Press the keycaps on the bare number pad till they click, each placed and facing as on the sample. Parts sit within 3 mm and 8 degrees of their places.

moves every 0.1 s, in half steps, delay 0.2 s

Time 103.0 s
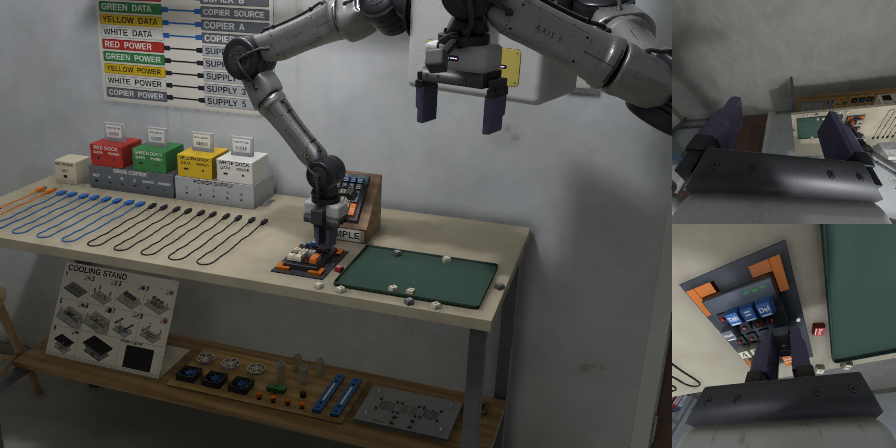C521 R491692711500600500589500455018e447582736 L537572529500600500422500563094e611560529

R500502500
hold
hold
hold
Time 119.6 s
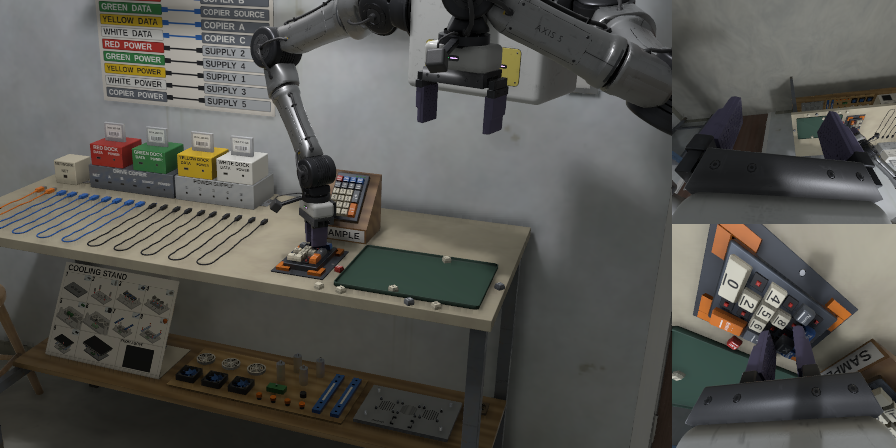C521 R486693718500600500460500592025e461580758 L537572529500600500422500563094e611560529

R500508500
R502508500
R502506500500500500505
R500502500
hold
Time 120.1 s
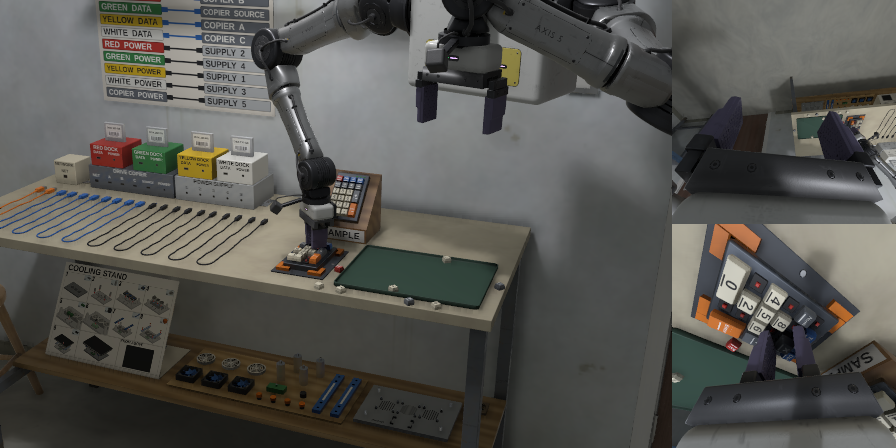C521 R486694718500600500460500592025e462581758 L537572529500600500422500563094e611560529

hold
hold
hold
R502498498
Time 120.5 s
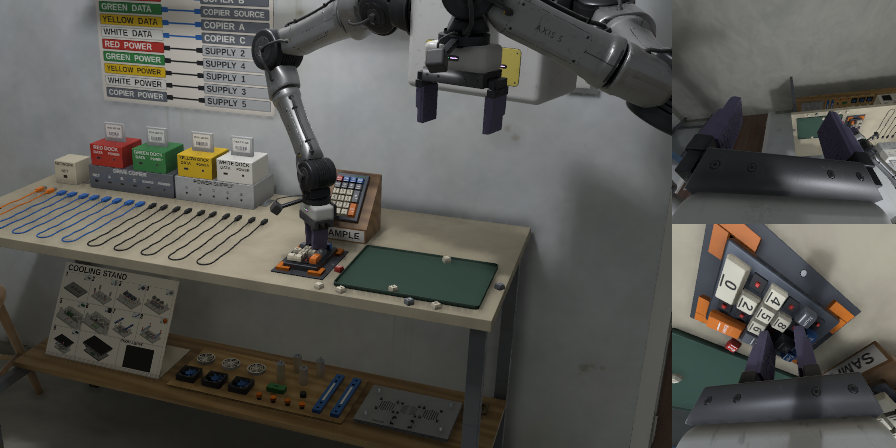C521 R486694718500600500460500592030e462581758 L537572529500600500422500563094e611560529

R508490483
R512484470
R510494474
R505510489
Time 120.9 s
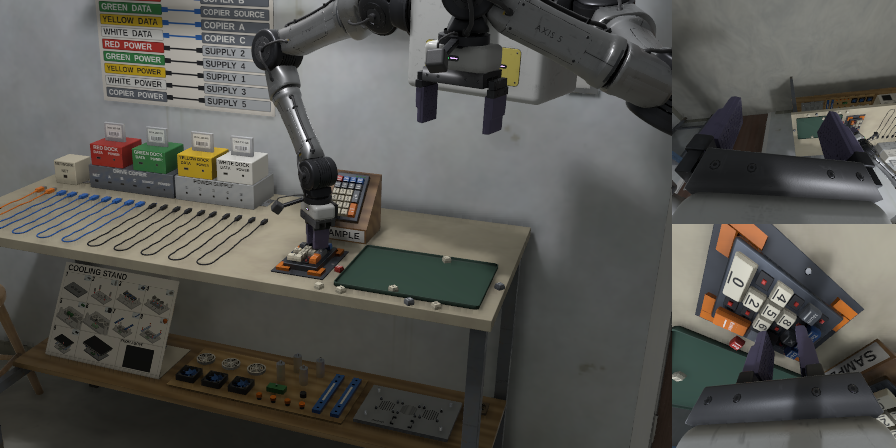C521 R487693715500600500460500592030e462581757 L537572529500600500422500563094e611560529

R502518500
R500516502
hold
hold
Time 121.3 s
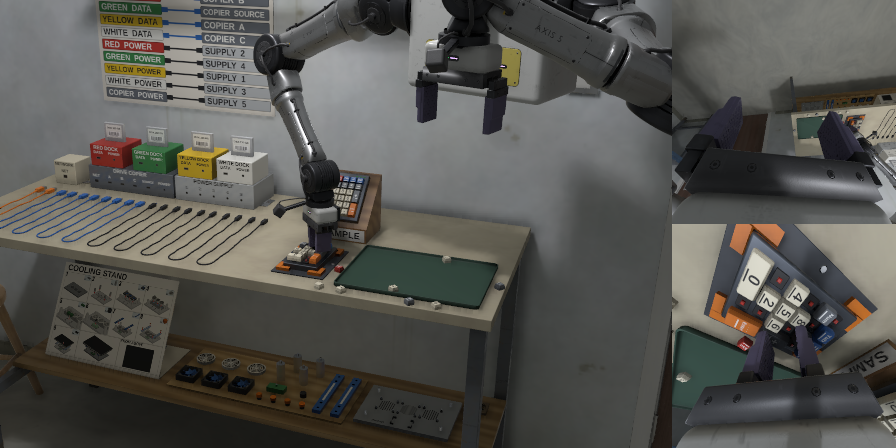C521 R488694713500600500460500592030e463584757 L537572529500600500422500563094e611560529

R500494502500500500503
R502482500
R514478486500496500500e491494495
R530482469500488500500
R553488444500480500500
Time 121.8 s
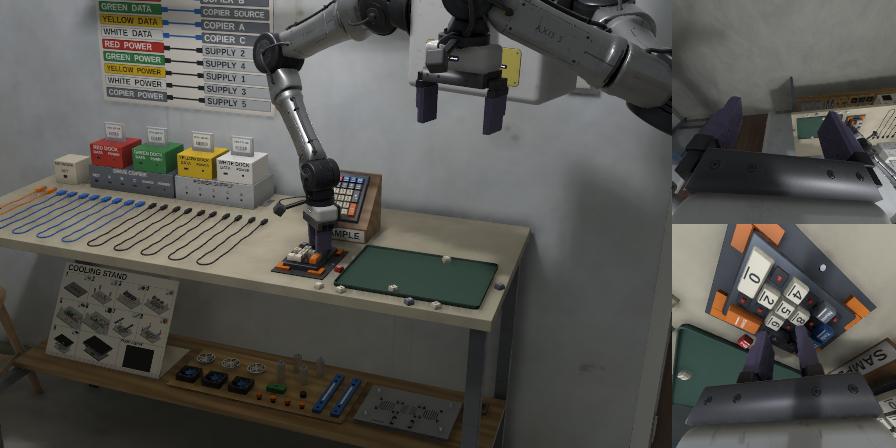C521 R489693713500600500460500592030e463583757 L537572529500600500422500563094e611560529

R573492429500474500500
R583496417500470500500
R586500413500470500500
R586500411500468500500e544594453
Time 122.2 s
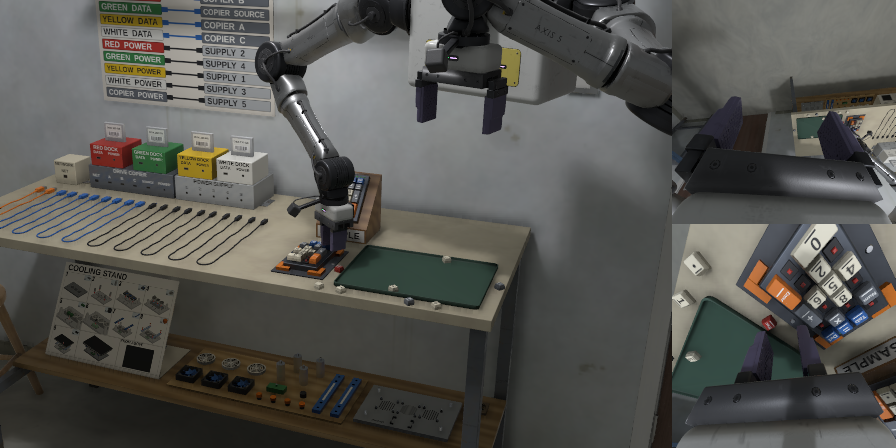C521 R499690702500600500448500585033e465590755 L537572529500600500422500563094e611560529

R588500412500468500500e546592443
R588500410500468500500e551590434
R588500412500468498500e554584427
R588500412500468498500e555578419
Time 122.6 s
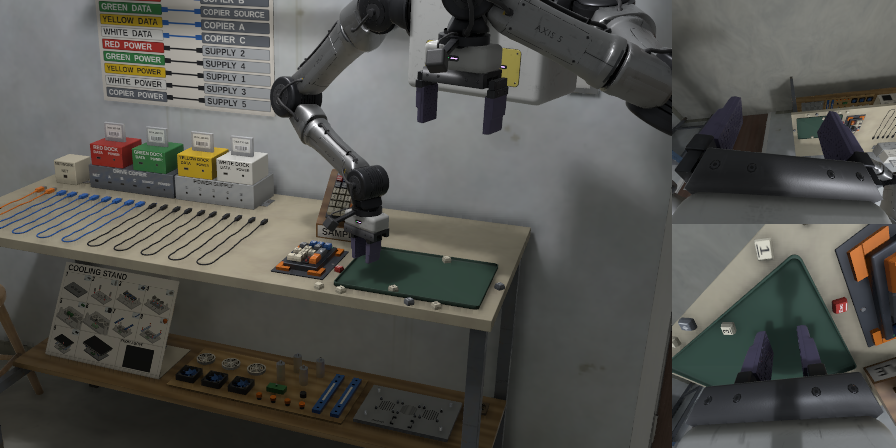C521 R517689684500600500429500571033e475610745 L537572529500600500422500563094e611560529

R586502413500468500500e558572413
R583506415500470500500e558562411
R576512422500474500500e554550415
R560522441500478500500e547536431
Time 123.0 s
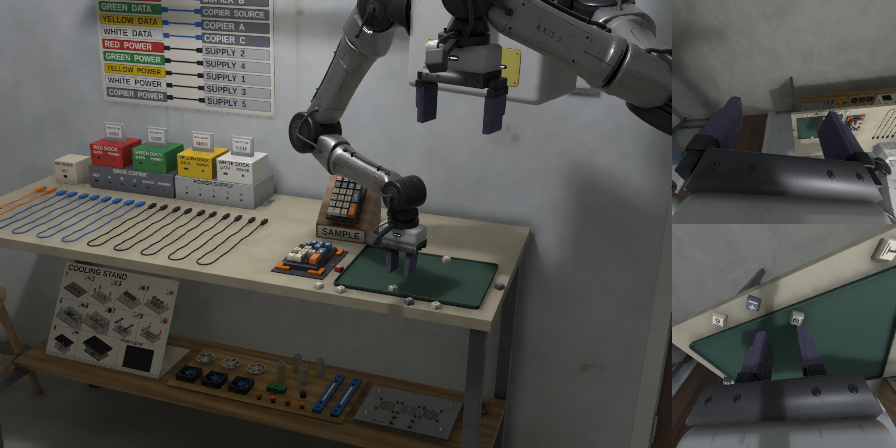C521 R536690665500600500414500552033e487627728 L537572529500600500422500563094e611560529

R544528457500484500500e535524446
R527526474500490500500
R516522484
R507514493500498498500
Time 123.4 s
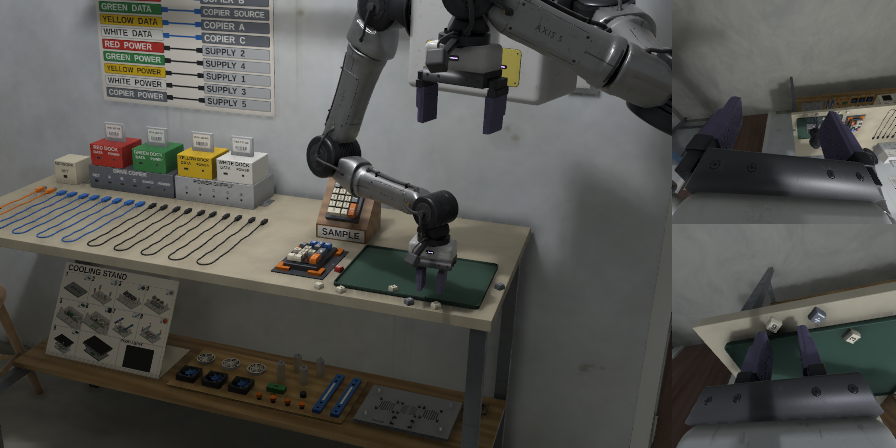C521 R550694651500600500407500537033e497636713 L537572529500600500422500563094e611560529

R502504500
hold
hold
hold
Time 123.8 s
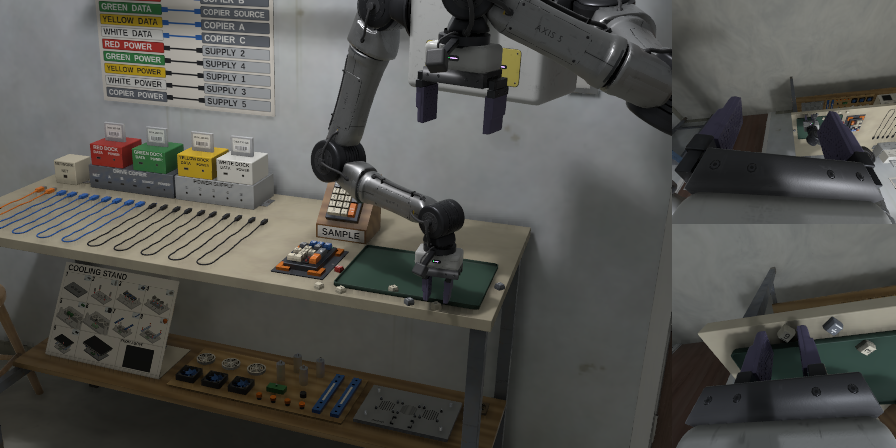C521 R552697649500600500406500534033e499637710 L537572529500600500422500563094e611560529

R498512500
R496524503
R498526502
R500522502
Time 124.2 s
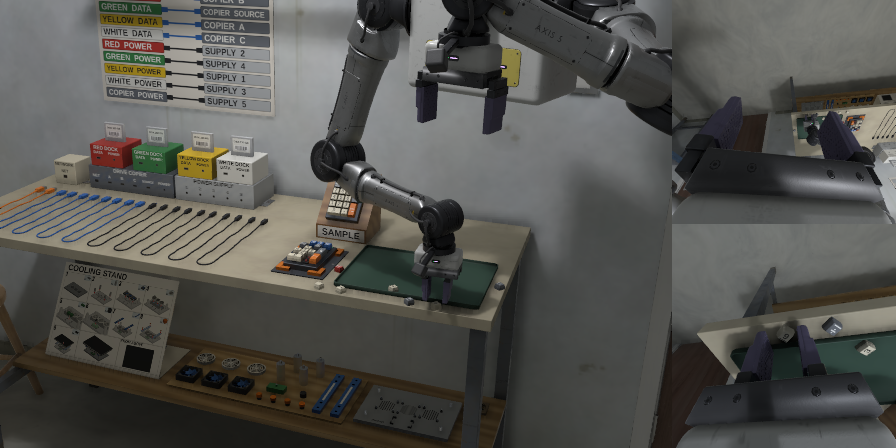C521 R552698649500600500406500534033e499637710 L537572529500600500422500563094e611560529

R500514500
R500506500500500500497
hold
hold
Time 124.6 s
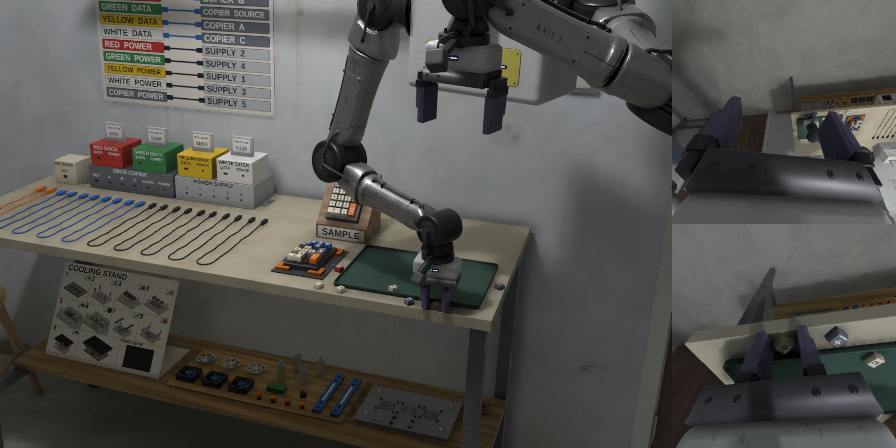C521 R551703650500600500406500534033e500637710 L537572529500600500422500563094e611560529

R500500500500500500497
hold
R500500500500500500497
hold
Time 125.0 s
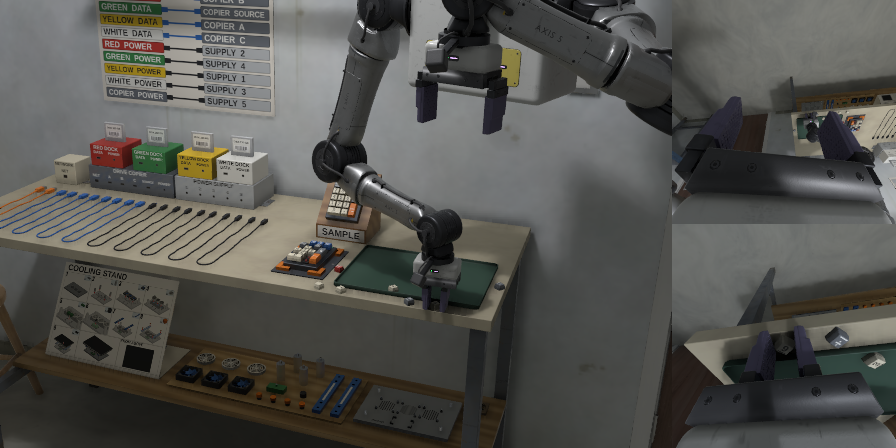C521 R551703650500600500406500534027e500637710 L537572529500600500422500563094e611560529

hold
R500496500500500500497
R500486500
R496474503500502500500
R484460514500516502500
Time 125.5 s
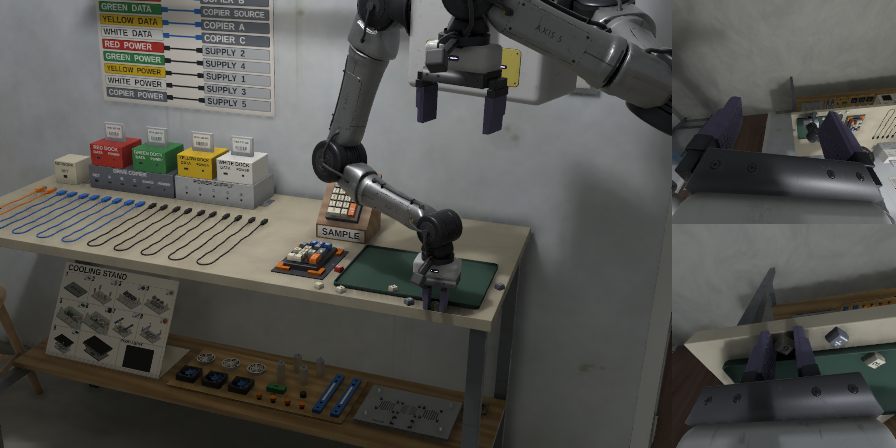C521 R551703649500600500406500534025e500637710 L537572529500600500422500563094e611560529

R468452531500532500500
R446458556500556500500e473472579
R424470576500576500500
R413484585500588500500
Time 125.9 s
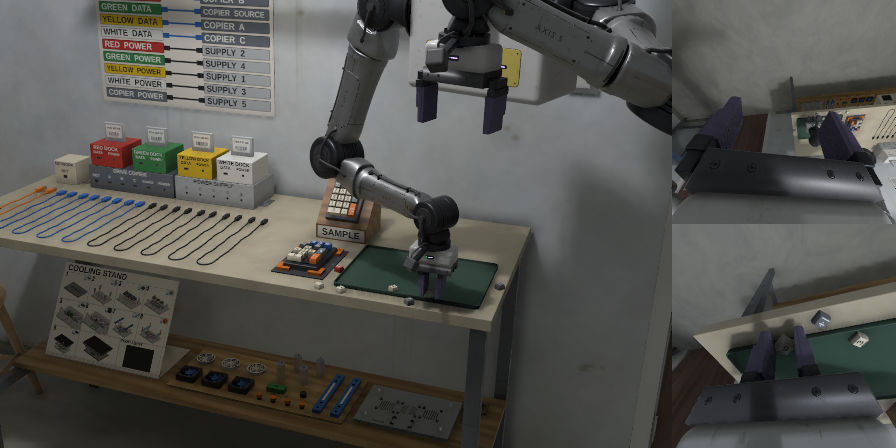C521 R548695652500600500411500545025e498635716 L537572529500600500422500563094e611560529

R410496590500592502500
R408502590500594502500e477428604
R408502590500594500500e473422595
R408500590500594500500e476418584
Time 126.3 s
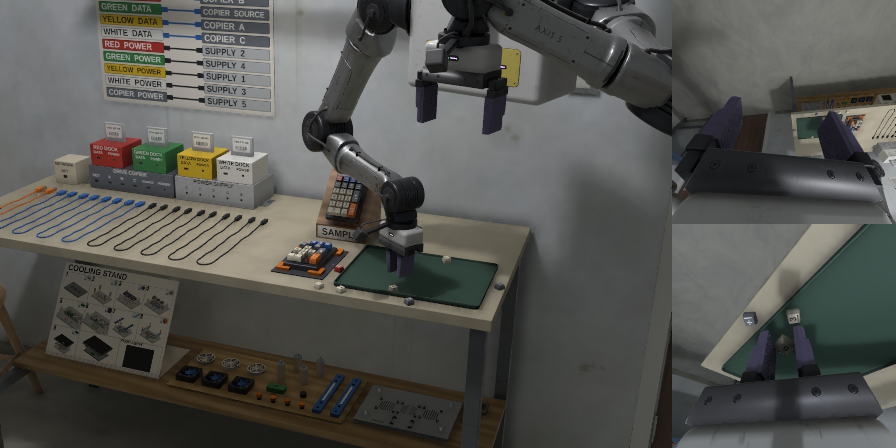C521 R531690670500600500454500589025e492624739 L537572529500600500422499563094e611560529

R408500590500594502500e479416576
R408500590500596502500e479416568
R410500588500594500500e480418557
R413502585500590500500e485424547
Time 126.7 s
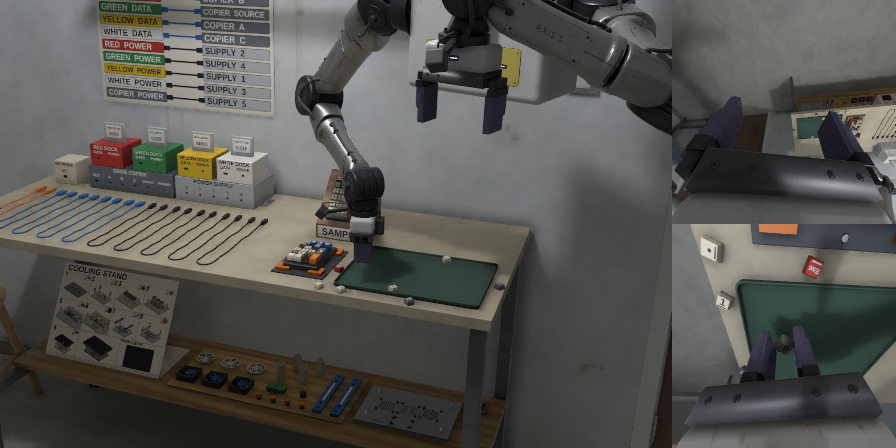C521 R511690689500600500522500597025e487607758 L537572529500600500422499563094e611560529

R421504580500582502500e491434538
R436506564500566502500
R454508545500548500500e511476521
R472510528500530500500e523494517
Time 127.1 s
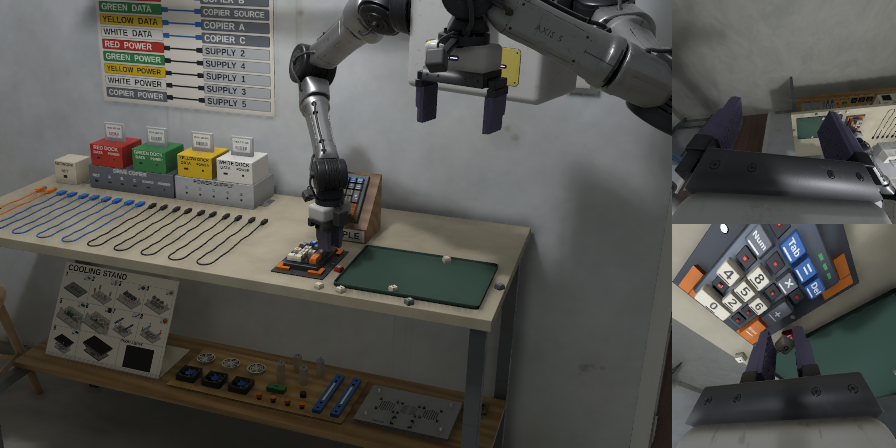C521 R492691708500600500578500563025e484591768 L537572529500600500422499563094e611560529

R486508516500518500500e524502511
R495504507e517504506
Re506502501
hold
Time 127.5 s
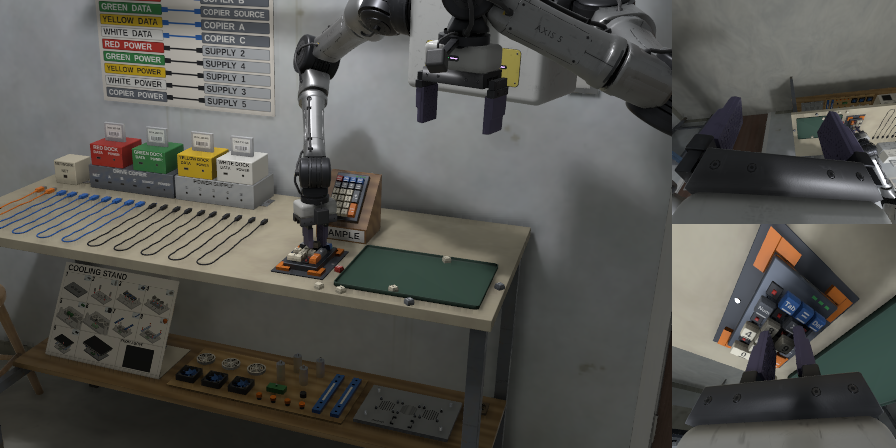C521 R485693715500600500591500540025e487588772 L537572529500600500422500563094e611560529

hold
hold
R500504500
R500508500
R500508498
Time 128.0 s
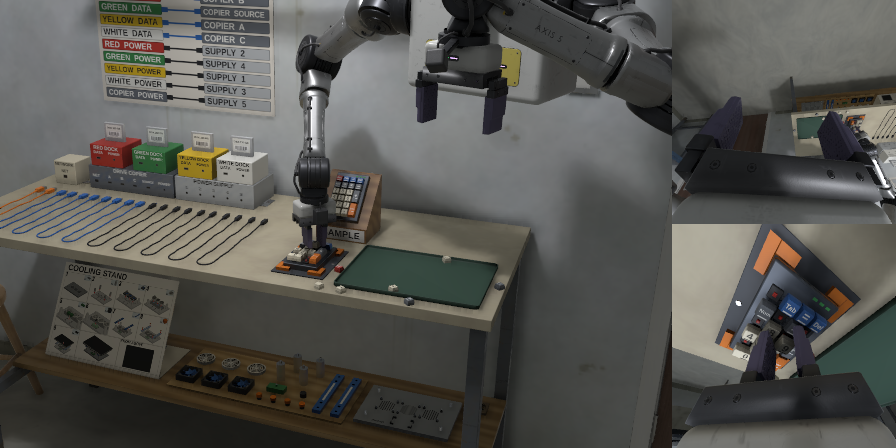C521 R485693715500600500592500540025e488588772 L537572529500600500422500563094e611560529

R500506498500500500505
hold
hold
hold
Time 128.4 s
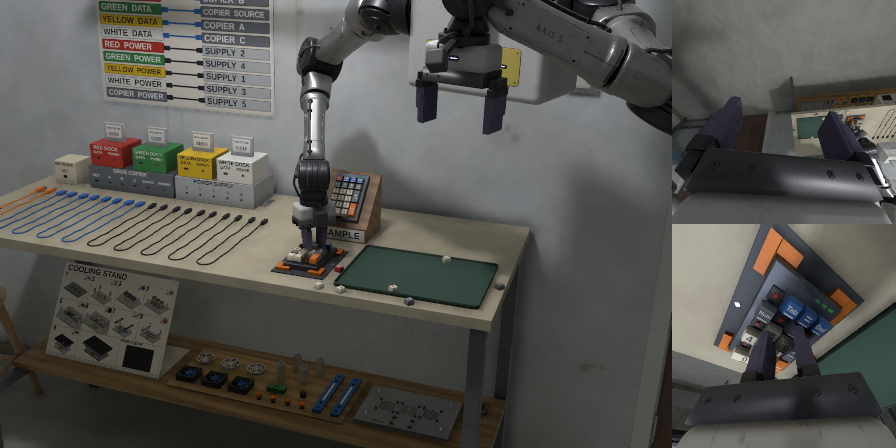C521 R485694715500600500592500540025e488589772 L537572529500600500422500563094e611560529

R502498502
R517490508
R530484514
R526494510
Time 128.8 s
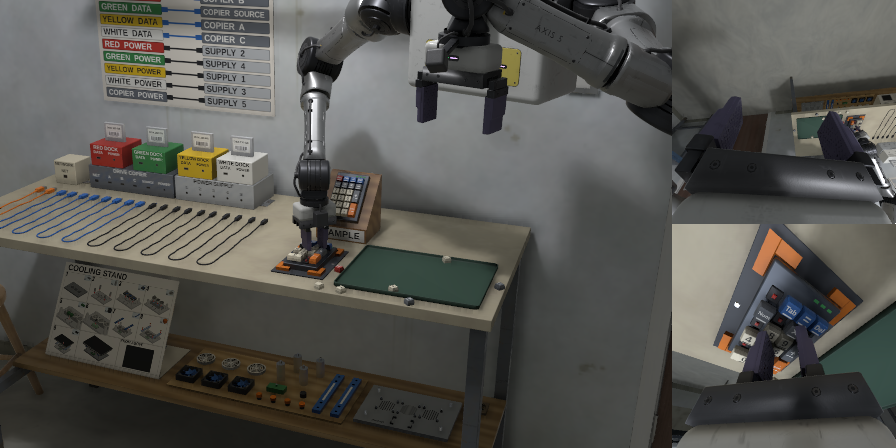C521 R485694715500600500592500540030e488589772 L537572529500600500422500563094e611560529

R509508505
R500516500
R500516500
R502510500
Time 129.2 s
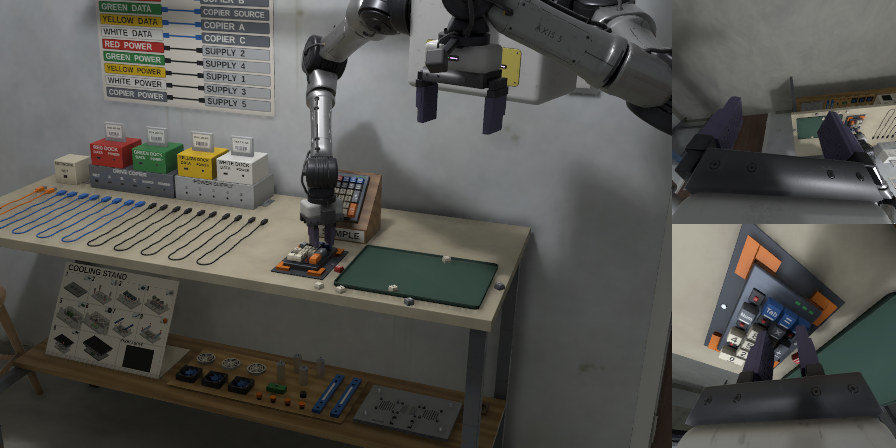C521 R489694717500600500592500540030e491588774 L537572529500600500422500563094e611560529

hold
hold
R502494500500500500497
R502482498500498500500e486486502
R502478488500486500500e475488496
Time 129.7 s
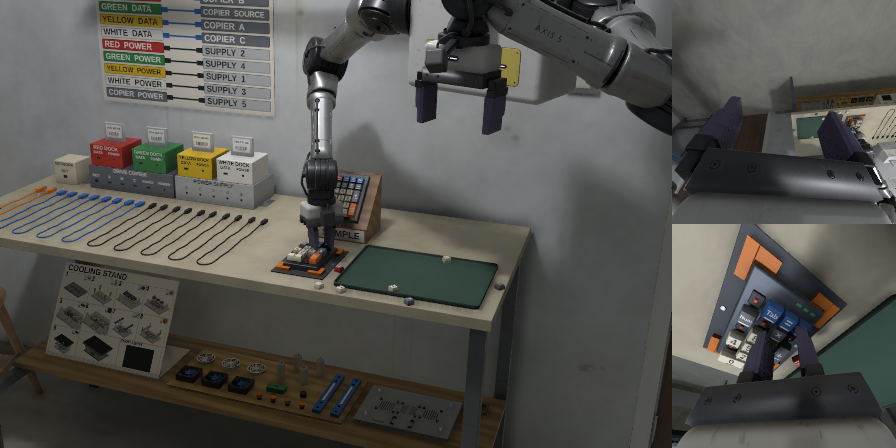C521 R489694717500600500592500540030e492589773 L537572529500600500422500563094e611560529

R502482473500470500500
R507488452500448500500
R511492434500430500500
R511496426500420500500
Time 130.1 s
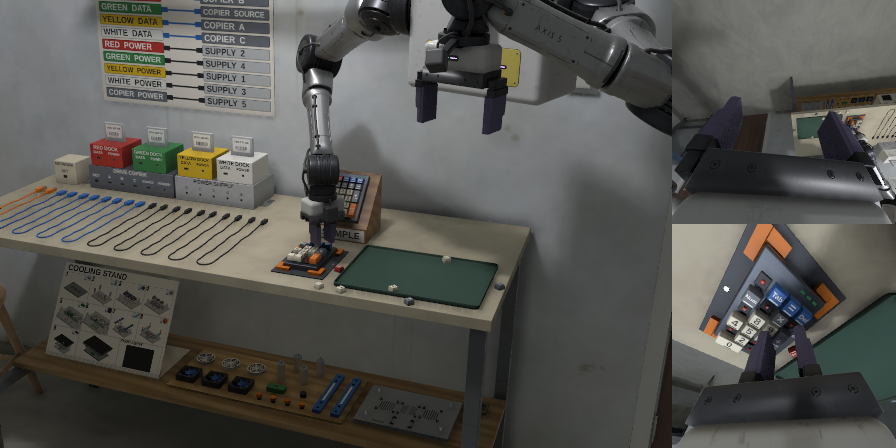C521 R490690713500600500584500554027e488587773 L537572529500600500422500563094e611560529

R513498423500416500500
R515500423500416500500
R515500421500414500500
R515500421500414498500e471544440
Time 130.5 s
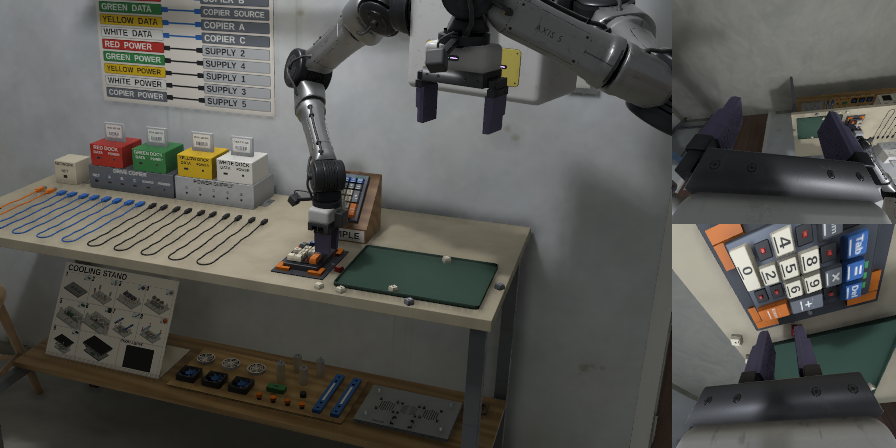C521 R493690697499600500539500592027e481595764 L537572529500600500422500563094e611560529

R513500421500416498500
R511506426500420500500
R512514432500424500500
R510522446500440500500
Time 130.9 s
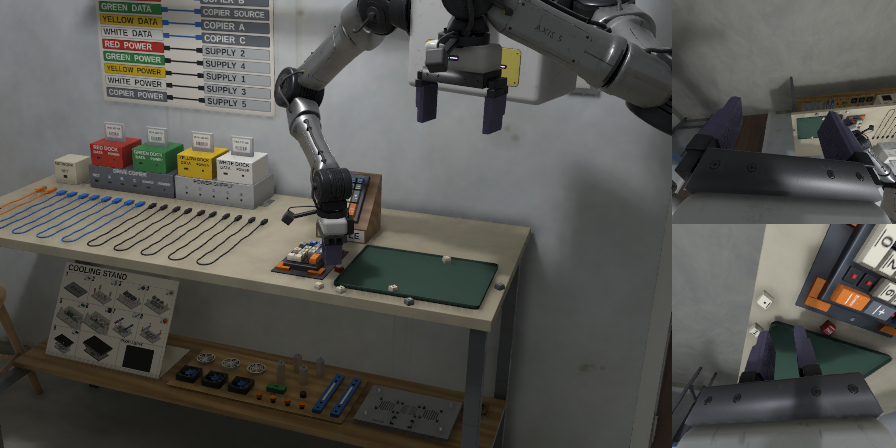C521 R496690680500600500477500597027e475605752 L537572529500600500422500563094e611560529

R506526459500456500500
R504526475500472500500
R502522488500484500500
R501514496
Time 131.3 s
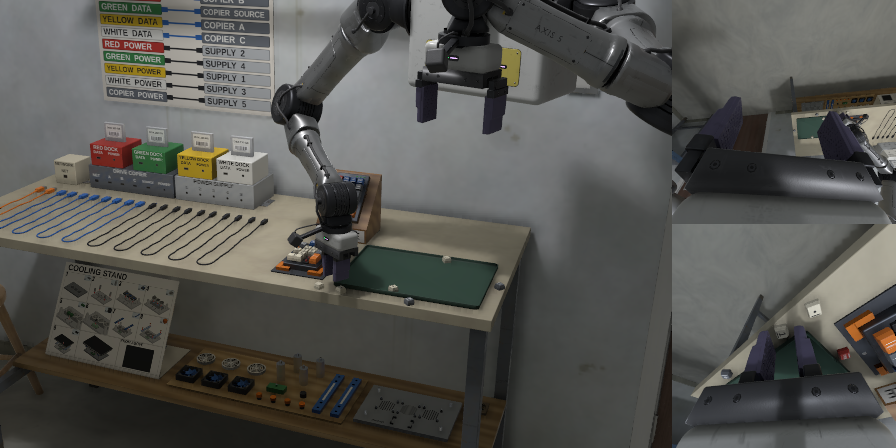C521 R498695669500600500440500580027e474613741 L537572529500600500422500563094e611560529

hold
R500500500
R498498500500500500500
hold
R500500500
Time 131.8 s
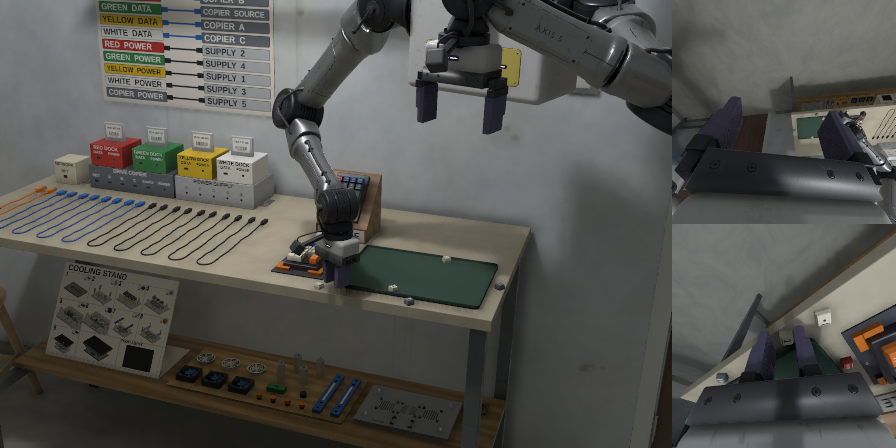C521 R498697668500600500437500577027e475615738 L537572529500600500422500563094e611560528

hold
hold
R500512500500502500496
R500524502
R500528502
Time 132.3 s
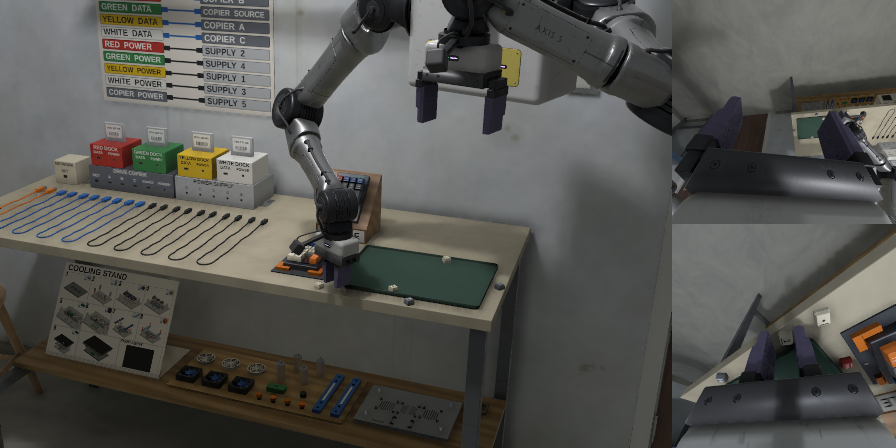C521 R498697668500600500437500577027e475615738 L537572529500600500422500563094e611560529

R500522502
R500512500
R500506500500500500492
hold
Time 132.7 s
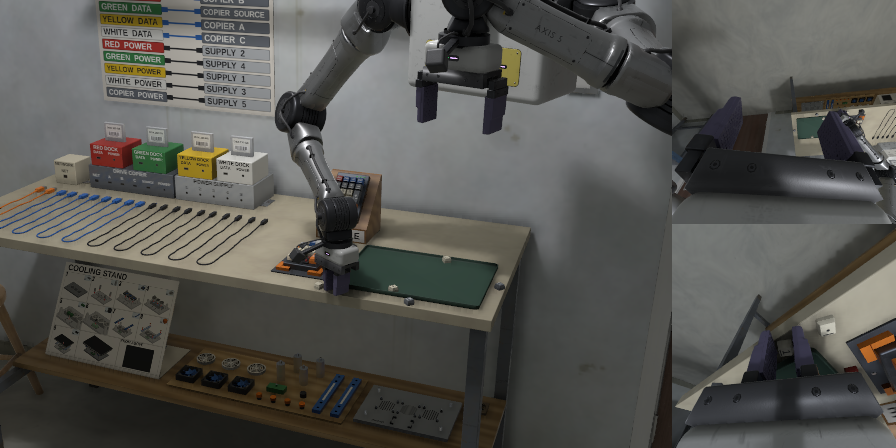C521 R498702669500600500437500578023e476617737 L537572529500600500422500563094e611560529

R500498500
R500488500
R498474502500502500496
R488460516500512500500
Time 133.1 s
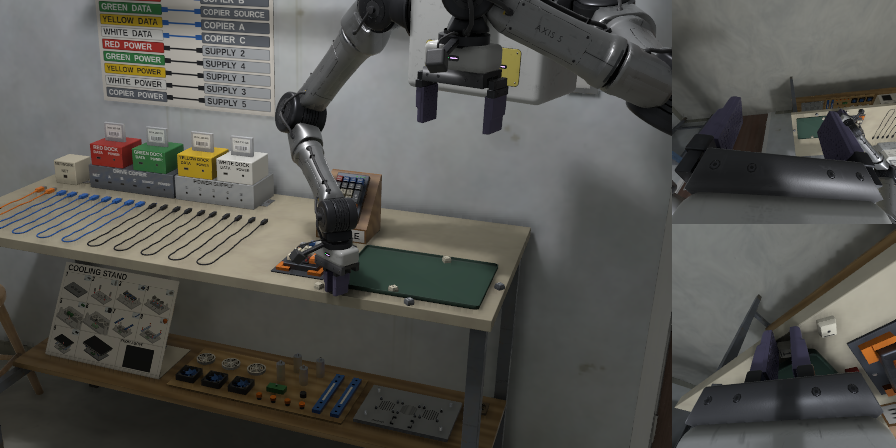C521 R498702669500600500437500578018e477617737 L537572529500600500422500563094e611560529

R475452536500526500500e475456536
R457458563500544500500
R443468583500560500500
R437484596500570500500
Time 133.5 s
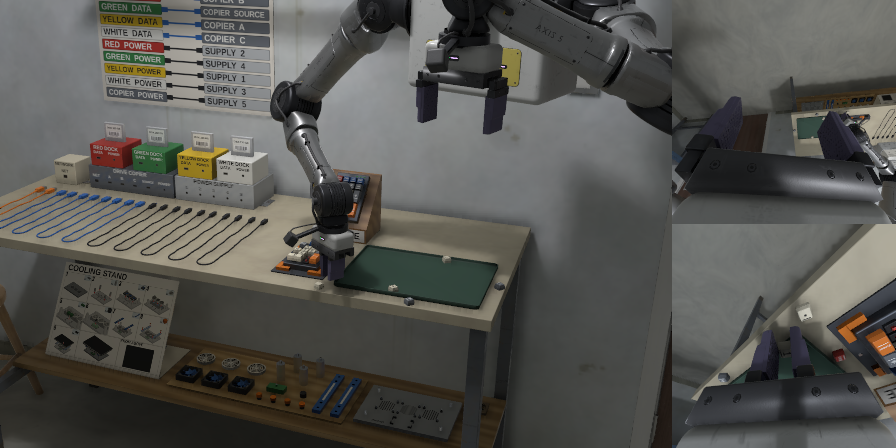C521 R494694674500600500448500586018e473611742 L537572529500600500422500563094e611560529

R433496599500574500500
R433502597500572500500
R438504588500566500500
R452506572500552500500
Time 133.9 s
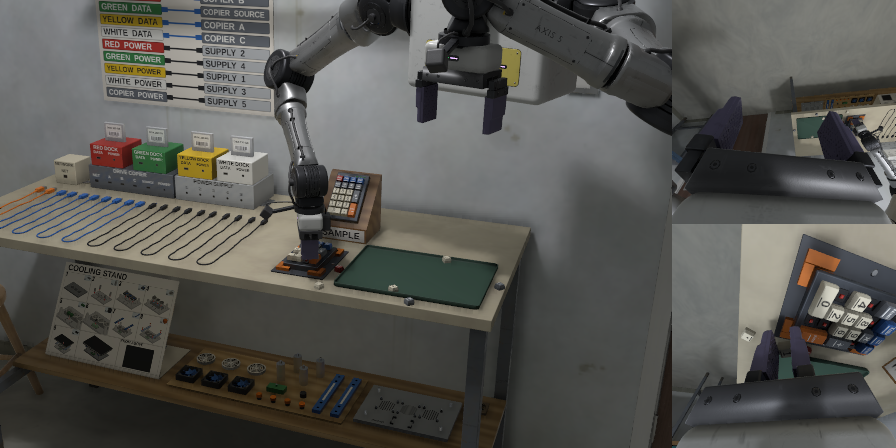C521 R481691694500600500498500600018e469595755 L537572529500600500422499563094e611560529

R465508552500538500500e489466510
R479508533500524500500
R488508518500512500500
hold
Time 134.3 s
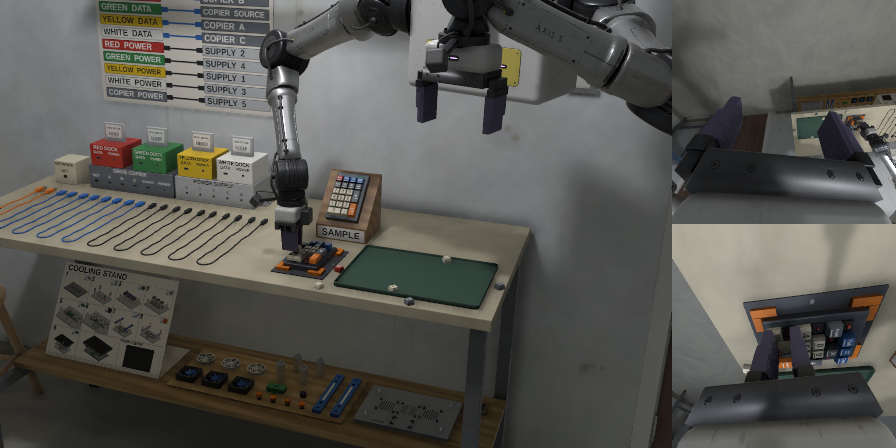C521 R471692708500600500533500594018e467583760 L537572529500600500422500563094e611560529

hold
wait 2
R500500500
R500500500500502500500
hold
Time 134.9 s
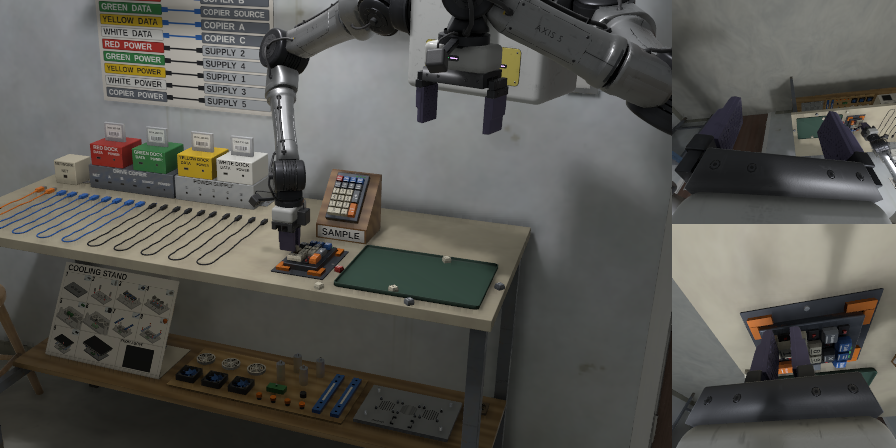C521 R470693710500600500536500593018e466583761 L537572529500600500422500563094e611560529

hold
R500504500
R498508500
R500508500
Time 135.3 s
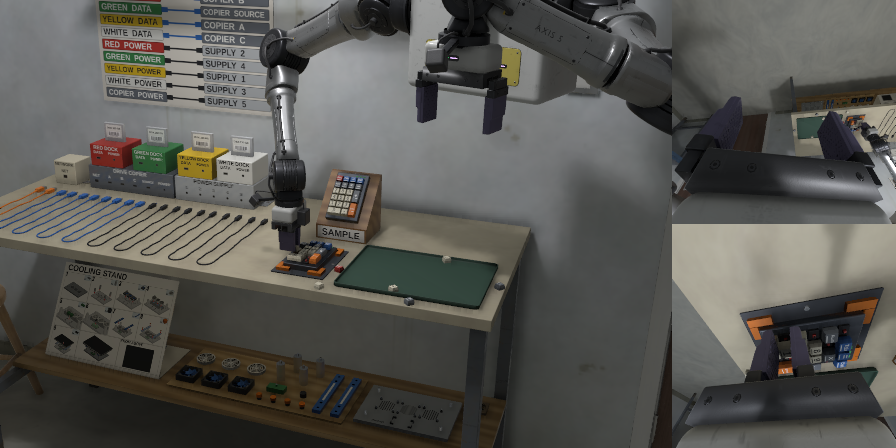C521 R470693710500600500537500593018e466583761 L537572529500600500422500563094e611560529

R500506500500500500514
R500502500500500500504
hold
R500500500
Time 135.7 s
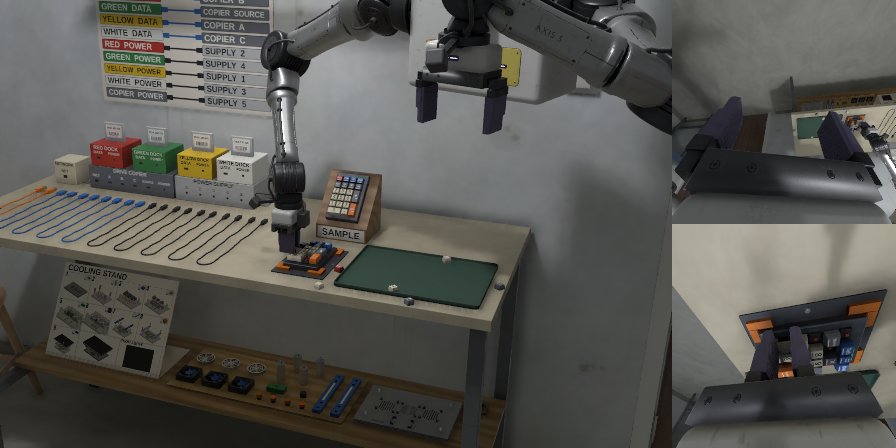C521 R470694710500600500537500593018e467584761 L537572529500600500422500563094e611560529

hold
hold
R500498498
R498492484
R496486472
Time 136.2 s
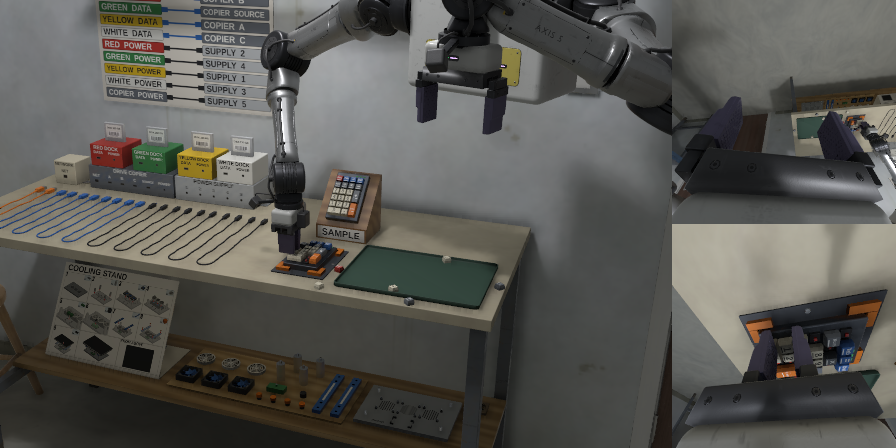C521 R470694710500600500537500593022e467584761 L537572529500600500422500563094e611560529

R497494476
R499506490
R502516500
R500516502
